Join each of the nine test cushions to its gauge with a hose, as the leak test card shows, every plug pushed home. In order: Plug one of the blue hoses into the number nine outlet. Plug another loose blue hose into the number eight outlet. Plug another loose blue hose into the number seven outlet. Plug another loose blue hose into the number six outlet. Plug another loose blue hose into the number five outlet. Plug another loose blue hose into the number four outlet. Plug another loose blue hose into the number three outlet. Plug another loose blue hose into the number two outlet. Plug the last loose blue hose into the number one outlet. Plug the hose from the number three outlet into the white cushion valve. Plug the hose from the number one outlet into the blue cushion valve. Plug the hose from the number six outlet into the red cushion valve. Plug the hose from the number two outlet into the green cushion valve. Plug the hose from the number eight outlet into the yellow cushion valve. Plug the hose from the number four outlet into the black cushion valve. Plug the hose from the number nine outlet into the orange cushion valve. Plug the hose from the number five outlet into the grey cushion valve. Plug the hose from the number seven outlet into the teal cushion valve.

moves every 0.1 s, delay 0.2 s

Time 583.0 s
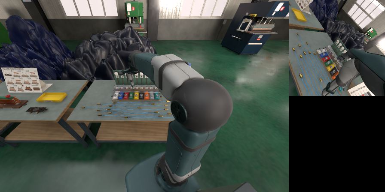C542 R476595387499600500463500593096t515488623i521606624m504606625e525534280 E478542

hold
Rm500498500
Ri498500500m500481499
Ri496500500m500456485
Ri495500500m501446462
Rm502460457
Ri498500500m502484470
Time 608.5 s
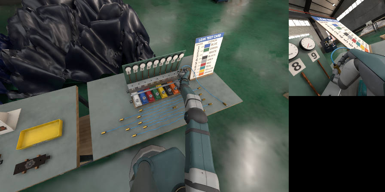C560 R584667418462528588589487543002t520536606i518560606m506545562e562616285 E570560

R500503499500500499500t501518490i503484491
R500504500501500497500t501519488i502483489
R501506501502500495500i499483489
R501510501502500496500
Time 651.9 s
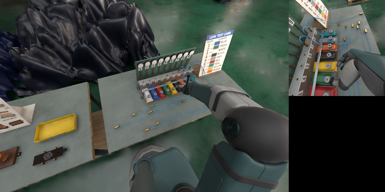C560 R563656354451566557579561498010t517529607i518564608m507544575e552547256 E570560

R484502470481507506500
R483501471481507505500
R483502471481508504500
R483503470481508503500
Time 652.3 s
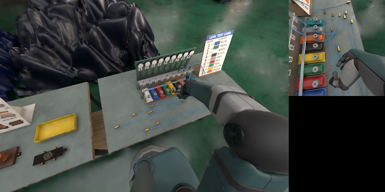C560 R556657342449574544572564474010t517529607i518564608m507544575e549545254 E570560

R484504470481507502500
R484506470481507502500
R484509470481507501500
R483512470480507500500
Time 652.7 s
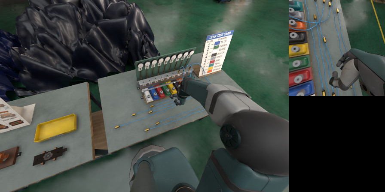C560 R549659327450582528564556448010t517529607i518564608m507544575e547546254 E570560

R483515470480506499500
R483518470480506498500
R484522470481505497500
R484525470481505496500
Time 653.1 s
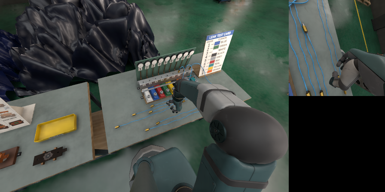C560 R543664315453588511560541431010t517529607i518564608m507544575e544550259 E570560

R484527470481504495500
R485526472482503494500
R491517483489502496500
R497506493
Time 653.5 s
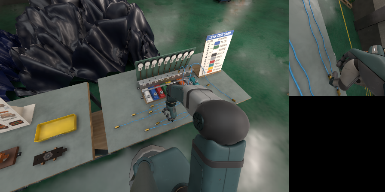C560 R536675302460591490556516419010t517529607i518564608m507544575e539558267 E570560

R500500499499500500500
hold
hold
R501500500 B499500500
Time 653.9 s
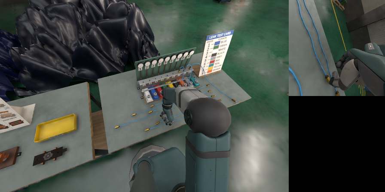C560 R534678299462591484556509418010t517529607i518564608m507544575e538560269 E570560

B490500500
B476500501
B464500501
B463500501
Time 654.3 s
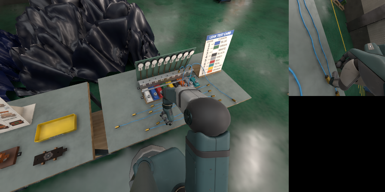C560 R534678299461591484556509418010t517529607i518564608m507544575e538560269 E570560

B472500500
hold
hold
hold
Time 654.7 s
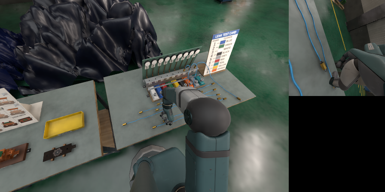C560 R535678299462591484556509418010t517529607i518564608m507544575e539560269 E570560

hold
hold
R506512504500502500500
R512525507500504500500
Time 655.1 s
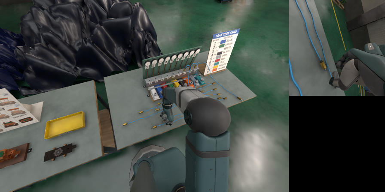C560 R535678299462591484556509418010t517529607i518564608m507544575e539560269 E570560

R513529507500504500500
R509524505501503499500
R504519502501502499500
R501515501
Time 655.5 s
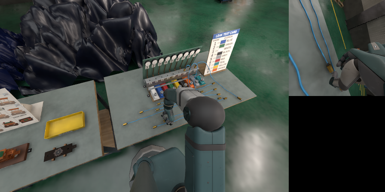C560 R539688302461591486552509415010t517529607i518564608m507544575e542568274 E570560

R500513500
R500514501t500505500i500497502
R500514502i499503503
R501513502
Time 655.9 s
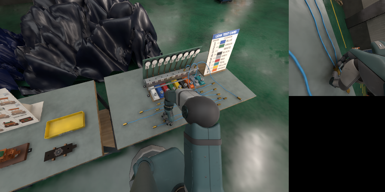C560 R539691302462591486551508414009t517529607i518564604m507544575e541571277 E570560

Ri499504504
Ri499504505
Rt501501501i499504505
Rt501498500i499502504m500500499
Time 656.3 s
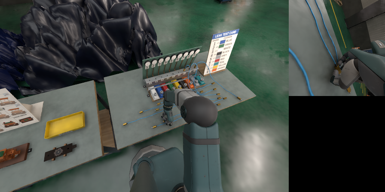C560 R538692303462592486551508414005t517535605i518566603m507544575e541571277 E570560

Rt501504498i500496503m500500497
Rt502511494i501489500
Rt502516491i502486498m500500497
Rt502514492m500500497
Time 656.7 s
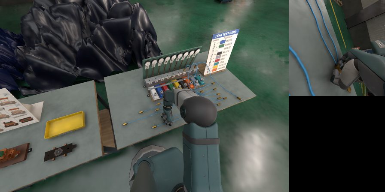C560 R538692302463592486551508414003t518537604i518565601m507544573e541571277 E570560

Rm500500497
R504510502i502487500m500500497
R504506502m500500497
R504503502t502513492m500500497
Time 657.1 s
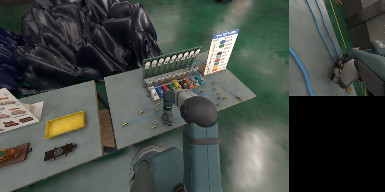C560 R538692302463592486551508414000t519539603i519565601m507544569e541571277 E570560

R504500502t501514492i501486498m500500497
R504495502i502485496m500500497
R503483501t501515490m500501498
R503471500t502517489i503484494m500501498
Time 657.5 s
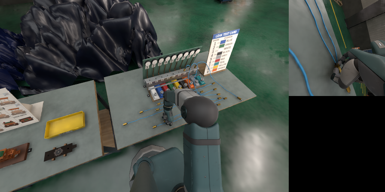C560 R539690302462592487551509414000t519539605i518563604m507544564e541570275 E570560

R502464499t501514492i501488496
R501463499t501510494i500491497m500501498
R500464500t501506496i499495498
R500467500t501509494i501492497
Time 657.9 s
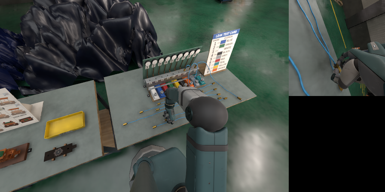C560 R539679302462591487551509415000t518538606i519563606m507545563e542561270 E570560

R500479500t501511493i501491496m500500501
R500492500t500508495i500494498
hold
hold
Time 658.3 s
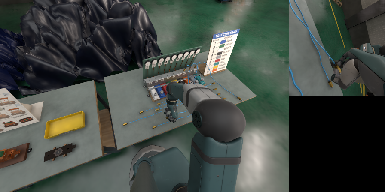C560 R539668302462591487551509415001t518538606i518563606m507545562e542556266 E570560

hold
hold
R504494508507498502500
R507488516515496505500
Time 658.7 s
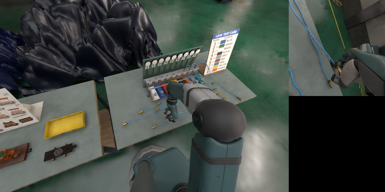C560 R539668302461591487551509415001t517538606i518563606m507545562e542556266 E570560

R509485519518494505500
R509486520519494504500
R509487522519494503500
R509487522519493502500t501507496
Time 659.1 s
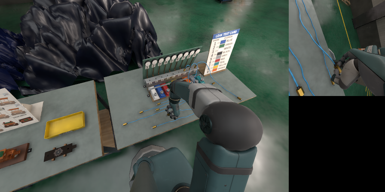C560 R542663309456590502555528422001t517538606i518563606m507545562e544549259 E570560

R509488522518493502500t501509495i501492497
R510489524518493501500t502512493i502490496
R510491526519493500500t502514492i502489495
R510491527519493499500t502515490i502487493
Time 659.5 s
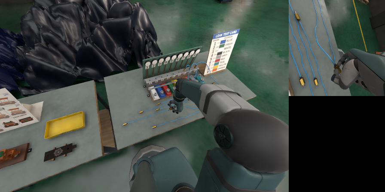C560 R546658321452585523562551440001t517538606i518563606m507545562e546544253 E570560

R511492528519493498500t503517489i503485492
R512494530519493498500t503518488i503484492
R513496532518493497500i503484491
R513497533518493496500t503518488i500484491
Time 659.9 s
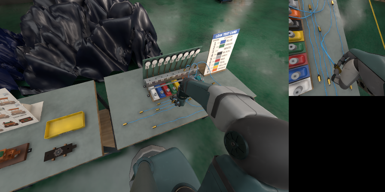C560 R551654333450577539568563463000t517538605i521562606m507545562e547542250 E570560

R514498534518493495500
R514499535518493494500
R515500536518493494500
R515500537518493493500
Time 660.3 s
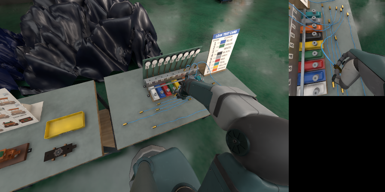C560 R555653346450570551574565484000t516539605i518563607m507545562e549544253 E570560

R515500536518493492500
R515500536518494492500
R515500536518494491500
R515500536517494491500
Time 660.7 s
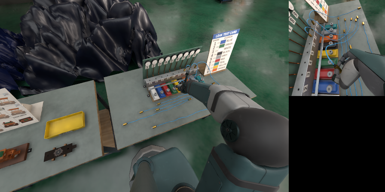C560 R561652362450561562581558507000t516539606i518563606m507545562e552549258 E570560

R515500535517495490500
R515500535517495490500
R514500536517495489500
R514500536517496489500
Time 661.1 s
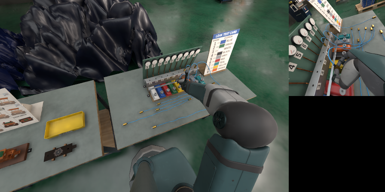C560 R568651379453551572587540529000t516539606i518563606m507545562e554557266 E570560

R515501536516496489500
R515501536516497489500
R515502536516497488500
R514504537516498488500
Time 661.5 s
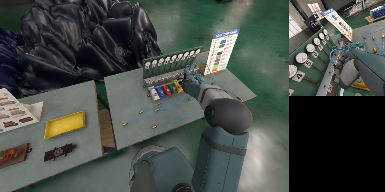C560 R572651392455543579589521540000t516539606i518563607m507545562e557570274 E570560

R514512537514498490500
R513521537511499492500
R510528532507500495500
R508530525503500498500
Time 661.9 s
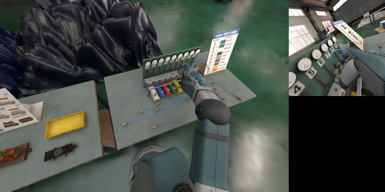C560 R578653408458533585589498545000t516539606i518563607m507545563e559590282 E570560

R505520513
R503509504
Rt504516490i503484491
Rt503512493i502488494m500500499
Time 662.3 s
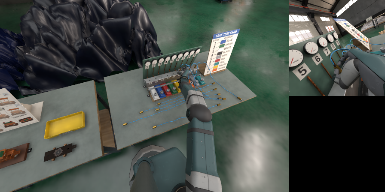C560 R580662417459531586589493545000t516539606i518563606m507545563e560605285 E570560

Rt502508496i501491496
Rt502507496i501493496
hold
Rm500500501
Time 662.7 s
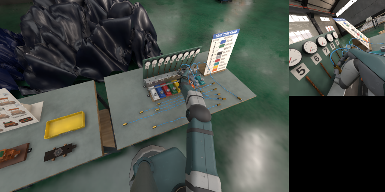C560 R580663417459531586589493545001t517538606i518562606m507545562e560606285 E570560

hold
R500502500501500501500
R501506500504501502500
R501508500504501502500
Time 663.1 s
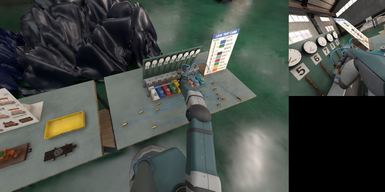C560 R580663417459531586589493545001t517538606i518562606m507545562e560606285 E570560

R501508499
R500506499501500501500
R500506499
R500505500
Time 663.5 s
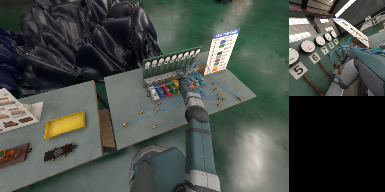C560 R581666417459526588590494544001t517538606i518562606m507545563e560610285 E570560

Rt501510494i502491496
R500502500500500500500t501512493i502489495
Rt501514492i502488494
Rt501516490i502486493
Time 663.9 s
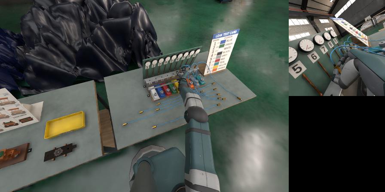C560 R581667417459526588590494544001t518538606i518562606m507545563e560612285 E570560

R500503499501500498500t502519488i504483491
R500506499502499495500
R500509500503499493500
R500512500502499494500
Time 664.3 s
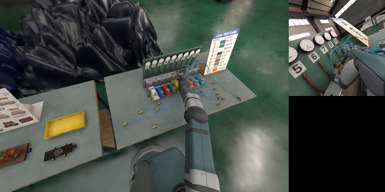C560 R581667417460525588589490544001t518538606i518562606m507545563e560613285 E570560

R500514499502500496500
R500515499501500497500
R500516499500500498500
hold
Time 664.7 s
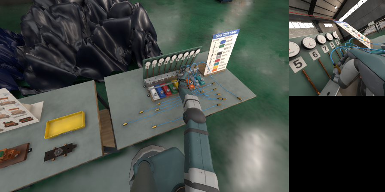C560 R581669418461524589588482544000t520539606i518562606m507545563e561618285 E570560

R500513499499500500500t499517488i503484492
hold
hold
hold
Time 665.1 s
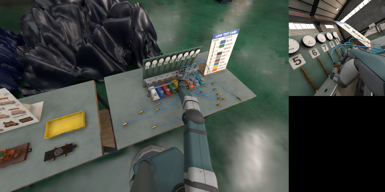C560 R581670418461525589588480544000t522539606i520562606m507545563e561620285 E570560

R500504500
R500500500t499514491i498486492
R499499500t500505497i499495498
Rt500499500i501501500
